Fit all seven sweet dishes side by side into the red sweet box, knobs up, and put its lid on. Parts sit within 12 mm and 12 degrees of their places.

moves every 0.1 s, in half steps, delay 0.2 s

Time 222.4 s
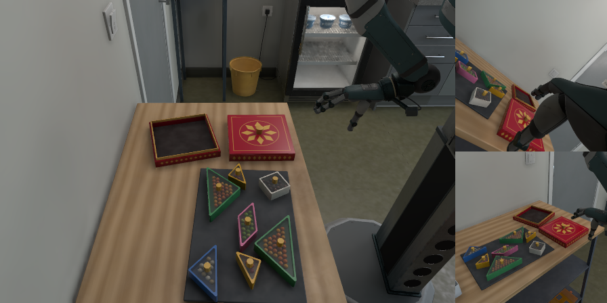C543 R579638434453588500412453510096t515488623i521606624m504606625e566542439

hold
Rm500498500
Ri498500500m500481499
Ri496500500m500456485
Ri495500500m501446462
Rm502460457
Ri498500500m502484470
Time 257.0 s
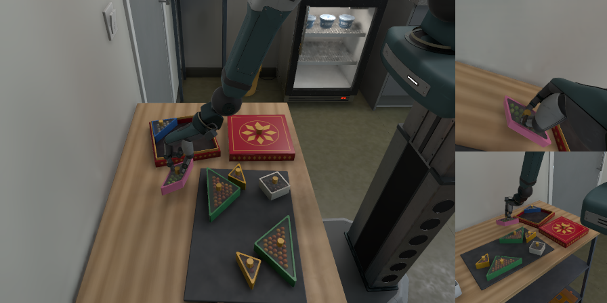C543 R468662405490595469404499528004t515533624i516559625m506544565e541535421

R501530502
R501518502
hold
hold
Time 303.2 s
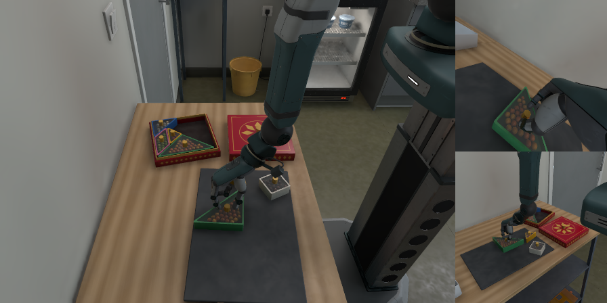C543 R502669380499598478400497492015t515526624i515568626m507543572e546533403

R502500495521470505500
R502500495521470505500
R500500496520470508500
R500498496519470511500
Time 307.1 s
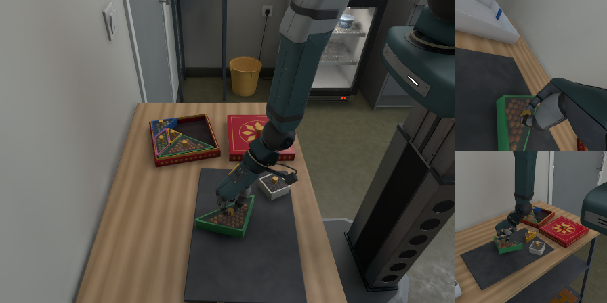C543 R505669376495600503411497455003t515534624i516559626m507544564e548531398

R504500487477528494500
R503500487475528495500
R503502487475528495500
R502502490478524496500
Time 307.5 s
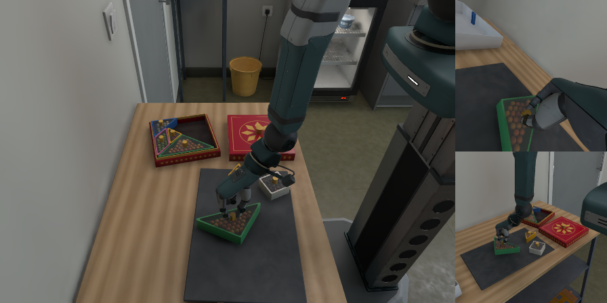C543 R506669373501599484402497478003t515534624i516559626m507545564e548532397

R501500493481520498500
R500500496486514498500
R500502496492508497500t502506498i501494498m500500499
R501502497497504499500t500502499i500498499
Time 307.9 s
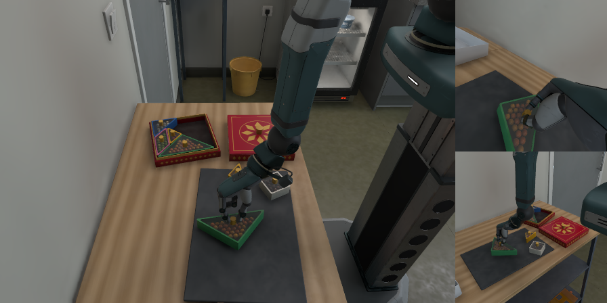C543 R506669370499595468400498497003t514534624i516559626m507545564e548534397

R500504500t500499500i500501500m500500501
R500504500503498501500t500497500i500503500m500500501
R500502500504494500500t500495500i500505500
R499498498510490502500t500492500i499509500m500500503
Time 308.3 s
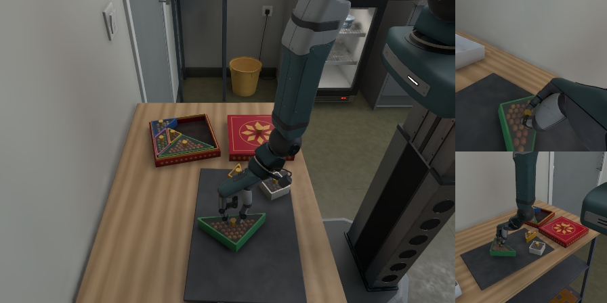C543 R506670369499593465400499500004t514533624i516560626m507545563e548535396

R498496496513484504500t500495500i499506500m499499507
R500496496518478504500t501498500m499500505
R500496496522474504500i500500499m499501504
R500494496522470504500m500500502
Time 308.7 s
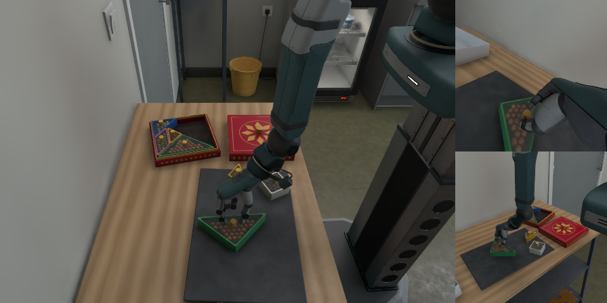C543 R506670369500595469400498495014t514527624i515567626m507544566e548534396

R500496496522470504500i500499500m500500502
R502498495522470507500m500500502
R502500495522470507500m500500502
R503500496520470508500m500500502
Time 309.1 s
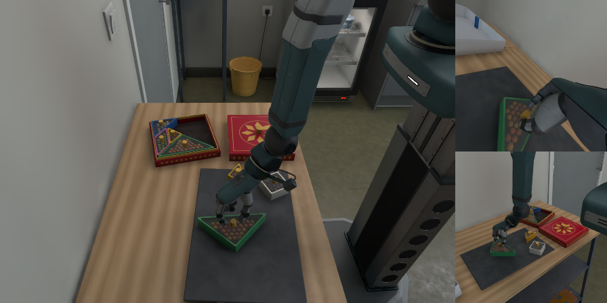C543 R506669369501599487404497472015t515526624i515568625m506544571e549532395

R501500497519470511500
R503500496519470511500m500500501
R503500496519470511500
R503500496518472513500m500500501
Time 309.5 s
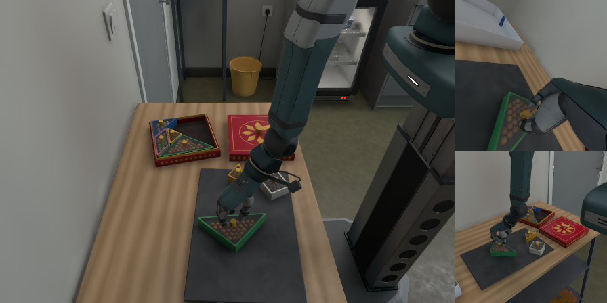C543 R506669368496600502413497451015t515526624i515568626m506544573e550531394

R503500496516472514500
R505500497513476512500
R504500498512482510500
R502500499508488507500
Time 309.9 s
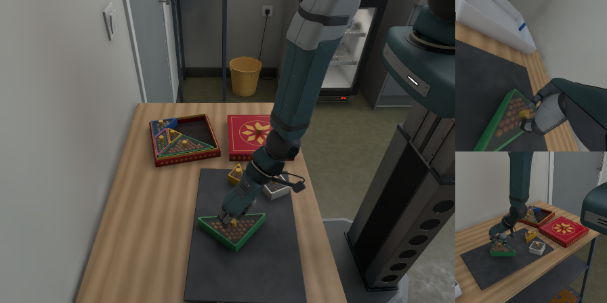C543 R506669368485598513426497433015t515526624i515568626m506544574e551532392

R502502499505492504500
hold
hold
R500498500500500500500
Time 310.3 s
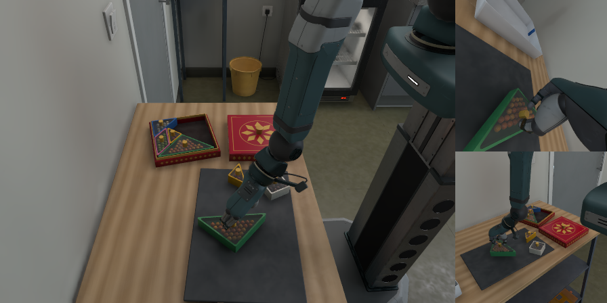C543 R507669368478596517433498426015t515526624i515568626m506544574e551532392

hold
hold
hold
R501502502501498502500
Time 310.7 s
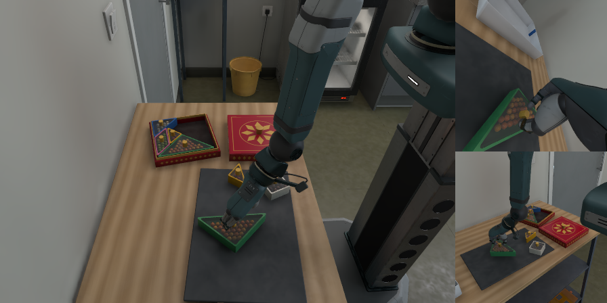C543 R507669368477596517434498425015t515526624i515568626m506544574e551532392

R501504502504496503500t500505500i500493500
R501504502504496503500t500502500i500496500
R500504500503496501500t500506499i501494498m500500499
R502504499t500504500i501494500m500499500
Ri500496500m500500501
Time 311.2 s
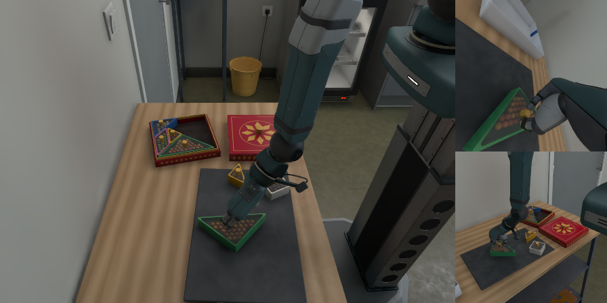C543 R507670368476595518435498424010t515529624i515564626m506544574e551532391

R500500500t500502500i500503500m500500501
Rt500501500i500498500
Rt500504499i501494499m500500498
Rt500506498i501490498m500500497
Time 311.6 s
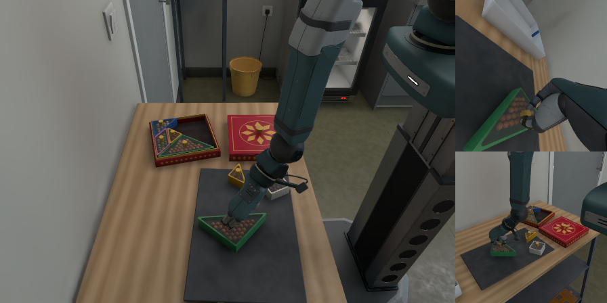C543 R507670368476595518436498423005t515532624i516561625m506544575e551533391

Rm500500497
R500498500497502499500t501508498m500500497
R502496499496506497500m500500497
R504496498492512493500m500500497
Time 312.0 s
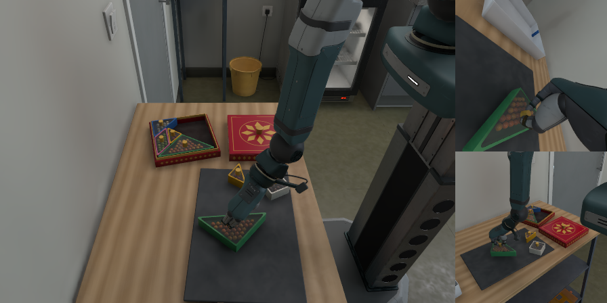C543 R507670368476595518436498423004t515532624i516558625m506544572e551533391

R504496495488516490500m500500497
R504496494486522487500
R505498493484526486500m500500497
R505498493481528485500
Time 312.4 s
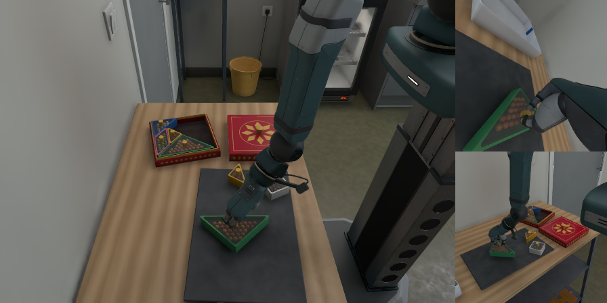C543 R508670367481597515430497429003t515533624i516558625m506544568e551532391

R505500493481528485500m500500497
R504500491480528488500
R504500491480528488500m500501498
R504498491478528489500
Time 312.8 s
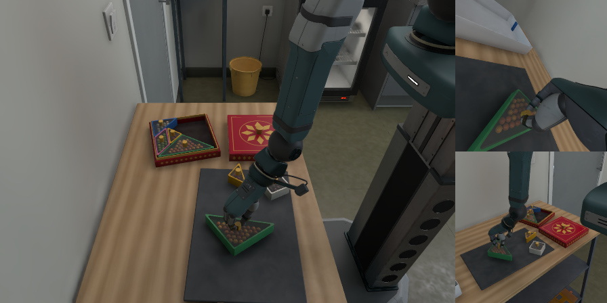C543 R509669365495600503416497446003t515533624i516558625m507544565e551531391

R504498491478528491500
R504500491478528491500
R504502491478528491500
R502502490477528494500
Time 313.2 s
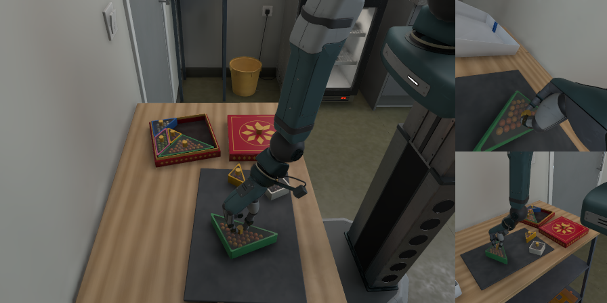C543 R511669363502599487406497466004t515533624i516558625m507545564e551532391

R502500490475528495500
R502500490475528495500
R502502490477526494500
R501502493478522493500
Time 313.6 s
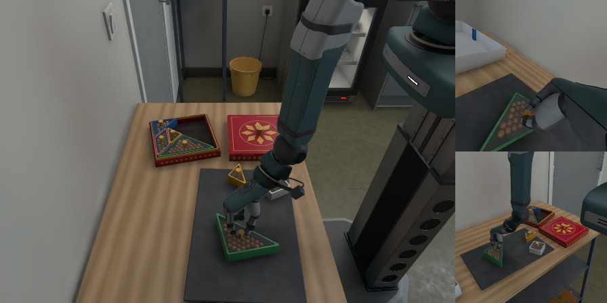C543 R511669360502595470401498486004t515533624i516558625m507545563e551534390

R499500494482518496500
R500500496487512497500
R501500497492508497500
hold
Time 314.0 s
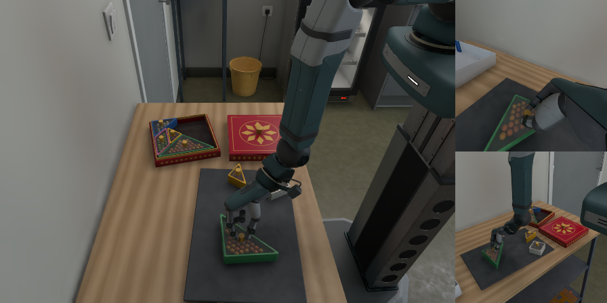C543 R511669358500590457400501501004t515533624i516558625m507545563e551536390

R500500500
hold
hold
R500500500503498501500
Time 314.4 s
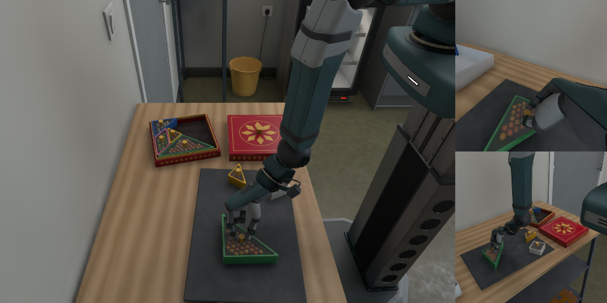C543 R511669357500589454400502504004t515533624i516558625m507545563e551536390

R499500498504494503500
R499498498508490503500
R501498497513486503500
R500496496516480505500
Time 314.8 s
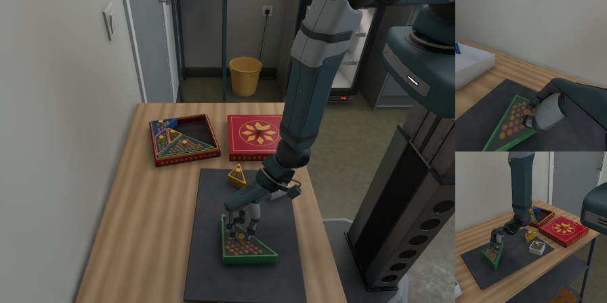C543 R511669357500589455400501502004t515533624i516558625m507545563e551536390

R500494496521476505500
R500490496521476505500
R500486496518478504500
R501470497513486503500
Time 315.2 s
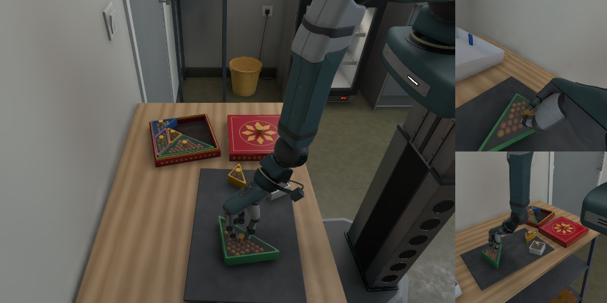C543 R511669357503595468401498487004t516533624i516558625m507545563e552534389

R500454500505494502500
R498446510
R494448523500504500500
R483460551500512500500
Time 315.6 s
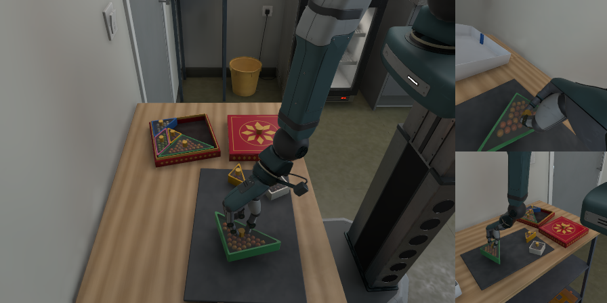C543 R511662357503597476403497478004t516533624i516558625m507545563e553528390

R473472579500518500500
R467480598500522500500
R466486605500524500500
R467490607500524500500
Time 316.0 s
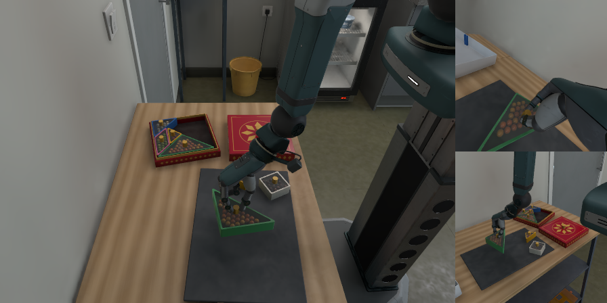C543 R507654370500597475401497487004t516533624i516558625m507545563e553519397

R468492609502524499500
R467494611502524499500
R468496613500524500500
R468498613500526500500
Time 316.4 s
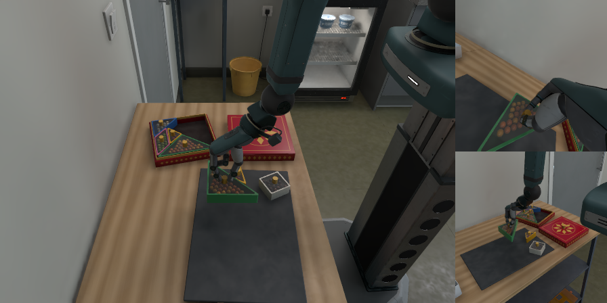C543 R500652392497597476400498505004t516533624i516558625m507545563e549517410

R470498612500524500500
R470500612500524500500
R472500613500524500500
R472502613500522500500
